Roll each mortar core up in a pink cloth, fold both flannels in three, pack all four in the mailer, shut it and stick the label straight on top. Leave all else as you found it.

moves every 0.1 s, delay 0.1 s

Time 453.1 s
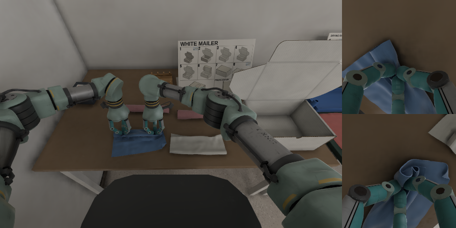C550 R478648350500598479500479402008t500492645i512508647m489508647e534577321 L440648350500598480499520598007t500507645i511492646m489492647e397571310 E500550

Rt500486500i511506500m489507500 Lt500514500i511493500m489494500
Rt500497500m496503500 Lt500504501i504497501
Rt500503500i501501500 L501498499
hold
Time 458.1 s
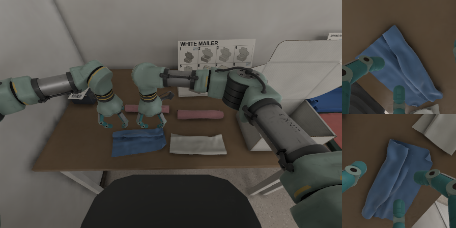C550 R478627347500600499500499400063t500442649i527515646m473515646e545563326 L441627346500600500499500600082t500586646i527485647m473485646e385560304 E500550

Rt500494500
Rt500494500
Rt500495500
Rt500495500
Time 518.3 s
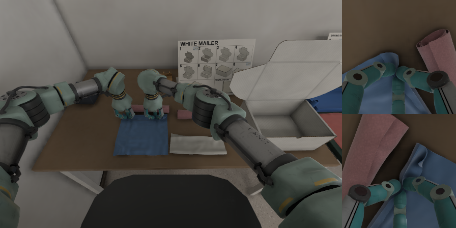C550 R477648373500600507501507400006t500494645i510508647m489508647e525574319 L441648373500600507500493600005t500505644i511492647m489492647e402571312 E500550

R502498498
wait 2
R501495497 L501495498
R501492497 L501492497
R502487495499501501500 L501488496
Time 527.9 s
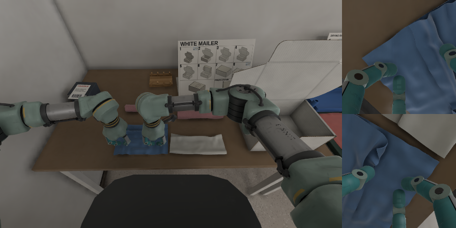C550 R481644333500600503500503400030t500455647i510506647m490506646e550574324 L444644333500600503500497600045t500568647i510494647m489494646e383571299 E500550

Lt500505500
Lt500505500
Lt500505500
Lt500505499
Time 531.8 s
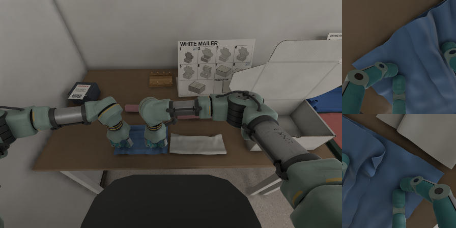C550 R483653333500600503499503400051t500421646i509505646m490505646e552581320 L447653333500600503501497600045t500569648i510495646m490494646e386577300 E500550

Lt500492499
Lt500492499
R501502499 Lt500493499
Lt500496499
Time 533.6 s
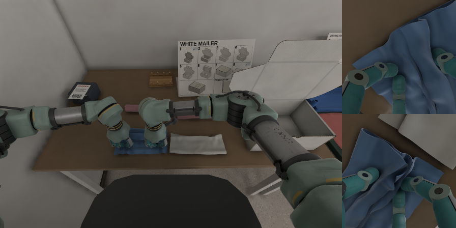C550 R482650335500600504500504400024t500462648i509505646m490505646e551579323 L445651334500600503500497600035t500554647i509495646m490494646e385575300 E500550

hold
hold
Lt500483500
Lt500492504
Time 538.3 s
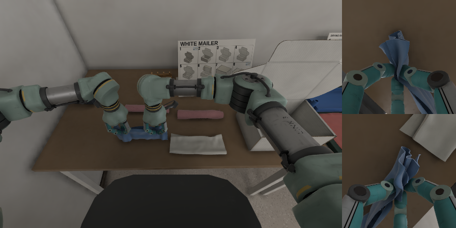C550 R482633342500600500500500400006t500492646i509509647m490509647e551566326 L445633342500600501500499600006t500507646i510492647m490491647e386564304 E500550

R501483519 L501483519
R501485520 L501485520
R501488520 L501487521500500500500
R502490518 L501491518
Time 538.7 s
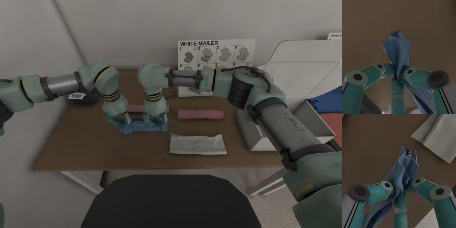C550 R482627349500600500500500400006t500492646i509509647m490509647e549563326 L445627349500600500500500600006t500507646i510492647m490491647e389560306 E500550

R501493514 L501493513
R501495508 L501495507
hold
L501498500
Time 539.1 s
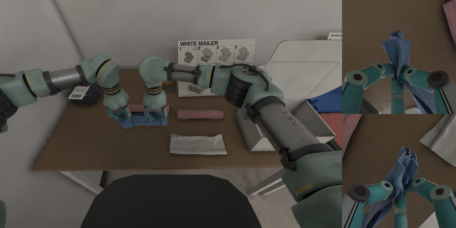C550 R482626354500600499500499400006t500492646i509509647m490509647e547561326 L445625354500600500499500600006t500507646i510492647m490491647e391559308 E500550

hold
hold
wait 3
R501502500 L501502499
R501506501 L501506501
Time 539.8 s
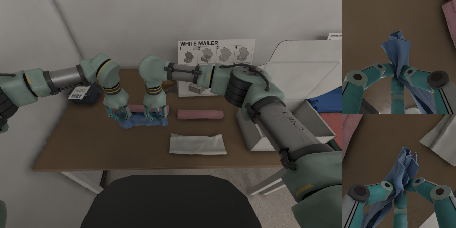C550 R482625354500600500500500400006t500492646i509509647m490509647e547561326 L445625354500600500500500600006t500507646i510492647m490491647e391559309 E500550

R501511502 L501511502
R501514502 L500514502
R501516501 L500516501
R501517498501500500500 L501516499
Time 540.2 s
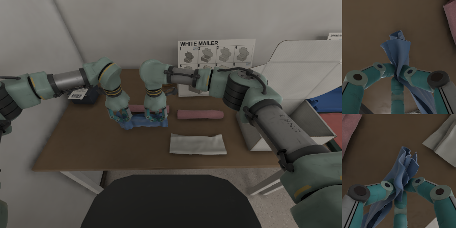C550 R482630355500600500500500400006t500492646i509509647m490509647e546564326 L445630355500600500500500600006t500507646i510492647m490491647e392561309 E500550

R501515495502500500500 L501515495502500500500
R502513491503500500500 L501512491503500500500
R502510488504500500500 L500511487504500500500
R501508486506500500500 L501508486505500500500
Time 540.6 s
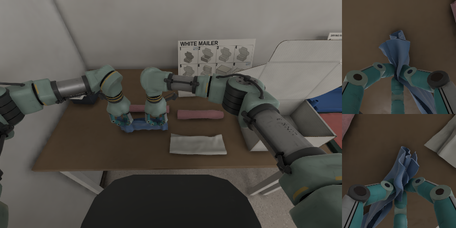C550 R482636354500600502500502400006t500492646i509509647m490509647e546568325 L445635353500600502500498600006t500507646i510492647m490491647e392564308 E500550

R501508485506500500500 L501508485506500500500
R501508484506500501500 L501508485506500500500
R501508484507500500500 L500508485507500500500
R501508484508500500500 L500508484508500500500
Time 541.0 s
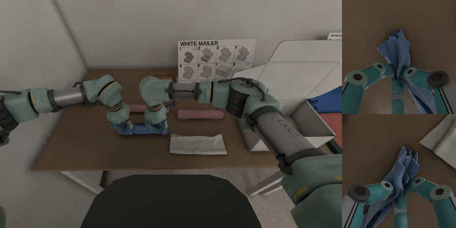C550 R482639349500600509500509400006t500492646i509509647m490509647e549570325 L445639349500600509500491600006t500507646i510492647m490491647e388567305 E500550

R501508484509500500500 L500508484509500500500
R501507484509500500500 L501507484510500500500
R501507484509500500500 L501508484510500500500
R501507485509500500500 L501507485509500500500
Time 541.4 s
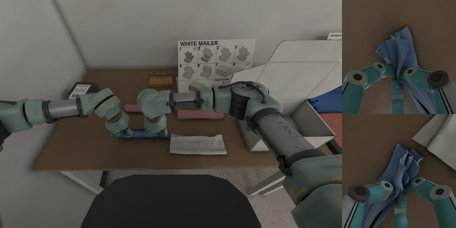C550 R482642344500598520500520402006t500492646i509509647m490509647e551572325 L445642344500598520500480598006t500507646i510492647m490491647e385570301 E500550

R501508486508500500500 L501508486508500500500
R501508486507500500500 L501507487507500500500
R501508487506500500500 L501508487506500500500
R500507487505500500500 L501507488505500500500
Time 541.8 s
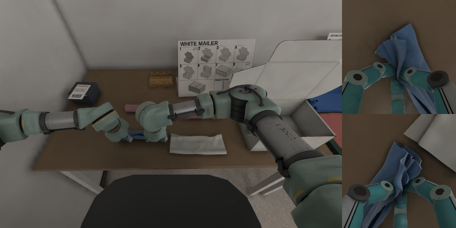C550 R482645340500596529500529404006t500492646i509509647m490509647e551574324 L445645340500596530500470596006t500507646i511492647m490491647e382574297 E500550

R500505490504500500500 L501505489504500500500e498504496
R500504492503500500500 L501504492503500500500e499502498
R501502495
L501500498
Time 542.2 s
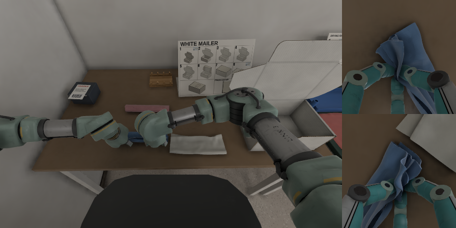C550 R482648337500594534500534406006t500492646i509509647m490509647e550576324 L445648337500594534500466594006t500507646i511492647m490491647e381575295 E500550

hold
hold
R501499499t500487501i508501500m493501500 Lt500514501i506499500m493499500
R501499499499500500500t500477500i518506499m484506500 L501499499499500500500t500522500i515494499m484495500
R501500499498500500500t500473499i523510498m478510499 L501500499498500500500t500528499i521490498m478490499
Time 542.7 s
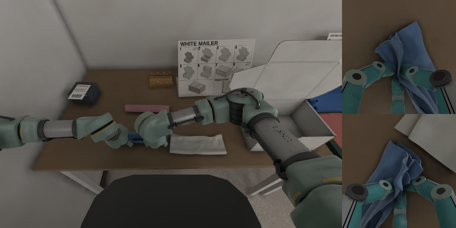C550 R482648337500594534500534406014t500486646i513509647m487508647e550577323 L445648337500594534500466594014t500514646i513492647m486491647e381575295 E500550

R501500499497500501500t500484500i514507500m486507500 L501500499497500500500t500517500i514492500m487493500
R501500499496500501500t500495500i505504500m494504500 L501499499496500500500t500506500i506496500
R501499498496500500500t500501501i500501501 L501499499496500500500t500499501m500499500
R501499498496500500500m501500500 L501499499496500500500
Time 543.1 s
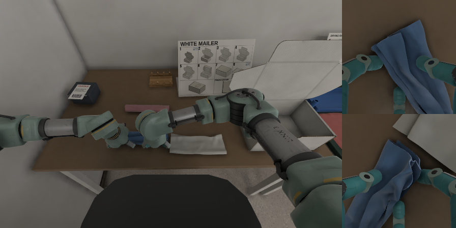C550 R482648337500595530500530405052t500466646i529517646m471517646e551577323 L445648336500595530500470595051t500534646i529484646m471484646e381575295 E500550

R501499498495500500500 L501499498495500500500
R501498497495500500500 L501498497495500500500
R501498496495500500500 L501498496495500500500
R501497495495500500500 L501498495495500500500
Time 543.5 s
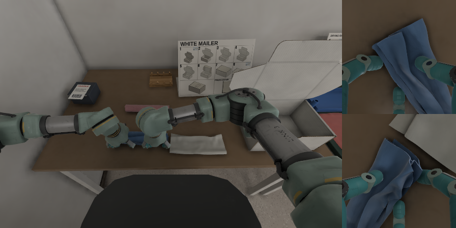C550 R482648336500597524500524403050t500467647i529517647m471517646e551577323 L445648336500597525500475597050t500533647i529484646m471483646e382575296 E500550

R501497494495500500500 L500497494495500500500
R501496493494500500500 L500495493494500501500
R500494493493500501500 L501494492493500501500
R501491493493500501500 L501491493492500500500
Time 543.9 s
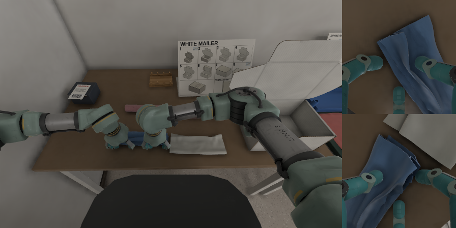C550 R482648334500598518500518402050t500467647i529517647m471517646e551576324 L445648334500598518500482598050t500533647i529484646m471483646e382574297 E500550

R501488494493500500500 L501489494493500500500
R501486496493500500500 L501486496493500500500
R501483498493500500500 L501484497493500500500
R501480501493500500500 L501479501493500500500
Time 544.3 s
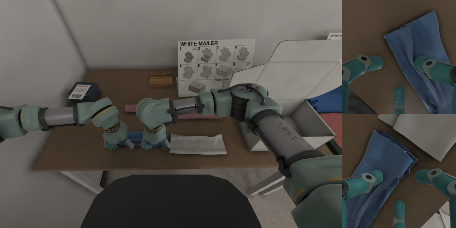C550 R482644332500600509500509400050t500467647i529517647m471517646e552573324 L445644332500600509500491600050t500533647i529484646m471483646e382571298 E500550

R501477505493500500500 L501477505493500500500
R501479506494500500500 L501478506495500500500
R501483505496500500500 L501483505496500500500
R501489503 L501489503
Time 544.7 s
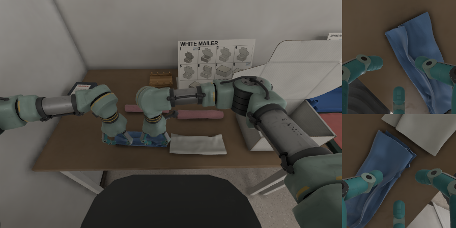C550 R482637334500600501500501400050t500467647i529517647m471517646e552568326 L445637333500600502500498600050t500533647i529484646m471483646e383567300 E500550

hold
hold
hold
Lt500501500i493504501m507504501
Li494503502m506503502
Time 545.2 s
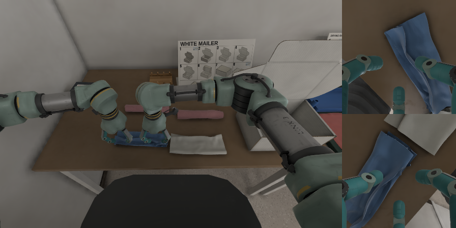C550 R482635334500600500500500400050t500467647i529517647m471517646e552567326 L445635334500600500500500600050t500533647i529484646m471483646e384565301 E500550

Li494503502m506503502
Li494503501m506503501
Li493504500m507504500
Li492504499m508505499
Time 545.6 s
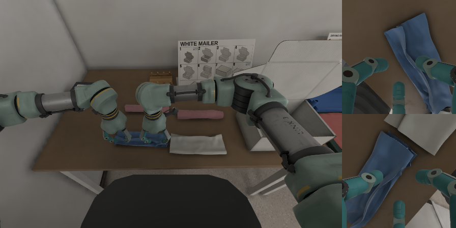C550 R482635334500600500500500400050t500467647i529517647m471517646e552567326 L445636334500600500500500600039t500534647i521488648m479488649e384565301 E500550

Li492505499m508505499
Li493504498m507504498
Li495503499m505503499
hold
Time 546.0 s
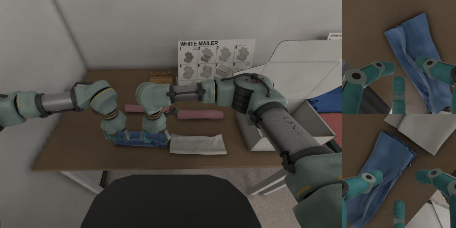C550 R482635334500600500500500400050t500467647i529517647m471517646e552567326 L445636334500600500500500600025t500534647i512493647m488493647e384565301 E500550

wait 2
Rt500499500i493496500m507496501
Ri495497502m506497502
Ri494497502m506497502
Ri494497501m506497501
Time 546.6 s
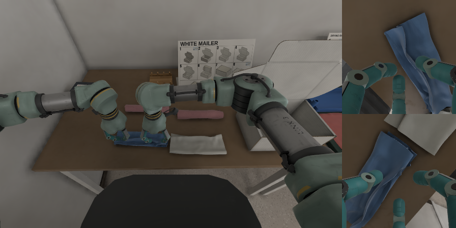C550 R482635334500600500500500400045t500466647i525515647m476514648e552567326 L445636334500600500500500600022t500534647i510494647m490494647e384565301 E500550

Ri493496500m507496500
Ri492495499m508495499
Ri492495499m508495499
Ri492495498m507496498
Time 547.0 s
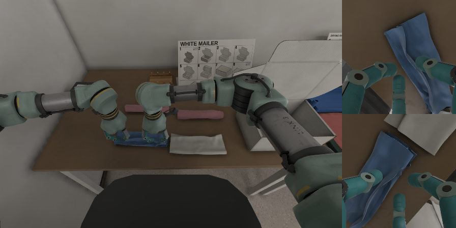C550 R482635334500600500500500400034t500466647i518511648m483510648e552567326 L445636334500600500500500600022t500534647i510494647m490494647e384565301 E500550

hold
hold
R499502499500502500500m501499500 L501502500
R497507499500505500500 L500506501500500501500
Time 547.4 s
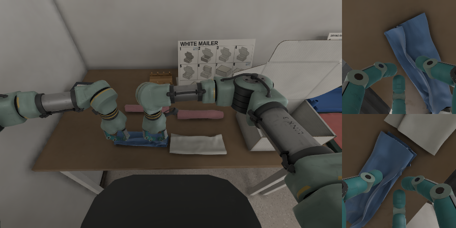C550 R482635334500600500500500400023t500466647i511506647m489506647e552567326 L445636334500600500500500600022t500534647i510494647m490494647e384565301 E500550

R494513499500509500500 L500512503
R492516499500511500500 L500516505
R492518499500511500500 L500518505
R494517499500509500500 L500518504
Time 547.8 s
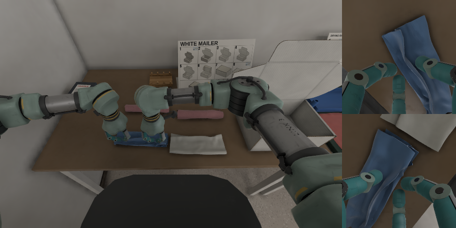C550 R480640334500600500491500400022t500466647i510506646m490506647e549569325 L445639335500600500500500600022t500534647i510494647m490494647e385567302 E500550

R497514499 L500514503
R499511500 L501511502
R501508501501501501500 L501508501
R501508501 L501507501
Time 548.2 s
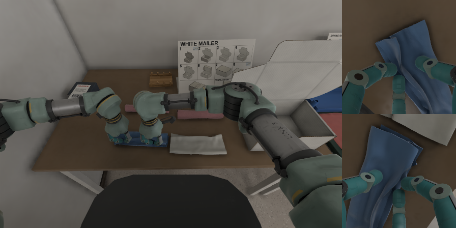C550 R478645334501600500483500401022t500466647i510506646m490506647e547573324 L445645337500600500500500600022t500534647i510494647m490494647e386570302 E500550

R502506501 L501505500
R501504501500500500500 L501504500
hold
hold
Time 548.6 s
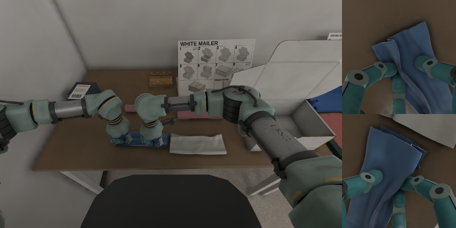C550 R478648335500600500483500401022t500466647i510506646m490506647e547575324 L445648337500600500500500600022t500534647i510494647m490494647e386572302 E500550

hold
Lt500490500
Lt500492503
Lt500492502
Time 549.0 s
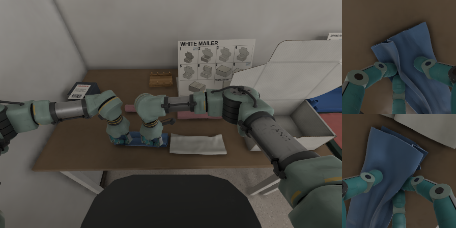C550 R478648335500600500483500401022t500466647i510506646m490506647e547575324 L445648338500600500500500600019t500529647i510494647m490494647e387572302 E500550

Lt500489500
Lt500486497
Lt500485497
Lt500486496
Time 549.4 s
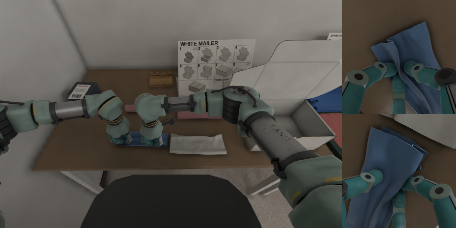C550 R478648335500600500483500401022t500466647i510506646m490506647e547575324 L445648338500600500500500600009t500514647i510494647m490494647e387572302 E500550

Lt500489496
hold
hold
Rt500511500
Rt500508502
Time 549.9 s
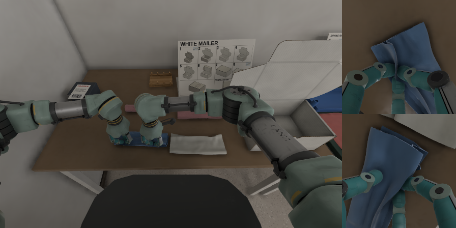C550 R478648335500600500483500401022t500466647i510506646m490506647e547575324 L445648338500600500500500600004t500506645i510493647m490493647e387572302 E500550

Rt500508502
Rt500511500
Rt500513498
Rt500514497
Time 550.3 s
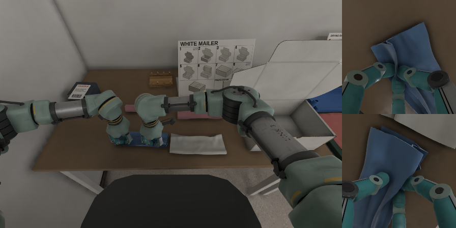C550 R478648335500600500483500401014t500478648i510506646m490506647e547575324 L445648338500600500500500600004t500506645i510493647m490493647e387572302 E500550

Rt500514496
Rt500512496
hold
hold
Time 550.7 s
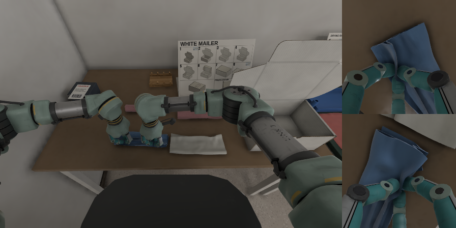C550 R478648335500600500483500401005t500493645i510507647m490507647e547575324 L445648338500600500500500600004t500506645i510493647m490493647e387572302 E500550

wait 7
R501496500 L501495499
R501492501500499500500 L500492499
R501487502500498500500 L500487500
R501483503500497500500 L500484501
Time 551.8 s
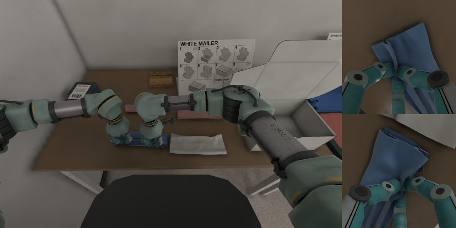C550 R478647336500600500484500401005t500494645i510508647m489508647e547575324 L444647338500600500500500600004t500506645i510493647m490493647e386572302 E500550

R501481504500497500500 L500482502
R501480504500497500500 L500480503
R501477505500497500500 L500477503
R501472507501496500500 L500472504
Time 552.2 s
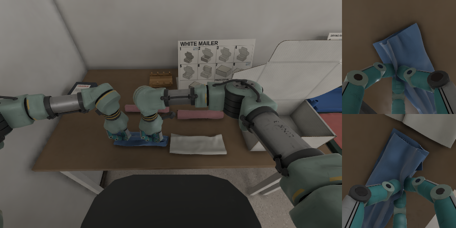C550 R478641337500600500487500401005t500494645i510508647m489508647e547571325 L444641339500600500500500600004t500506645i510492647m490493647e386568302 E500550

R501467509502495500500 L499467506501500500500
R500464510502494500500 L499464508502500500500
R500462510503494500500 L499462509503500500500
R499462510503495500500 L500461510504500500500
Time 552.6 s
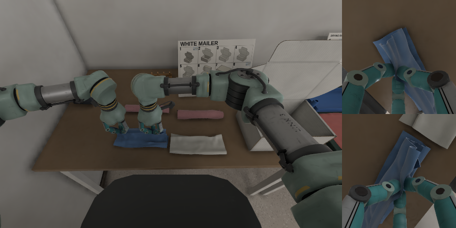C550 R478630341500600502494502400005t500494645i510508647m489508648e547563326 L444630341500600502500498600005t500506645i510492647m490493647e385562303 E500550

R499462511504495500500 L500462510504500500500
R500462513504496500500 L500462511504500500500
R500463514504497500500 L500463513504500500500
R500463516504498500500 L500463515504500500500
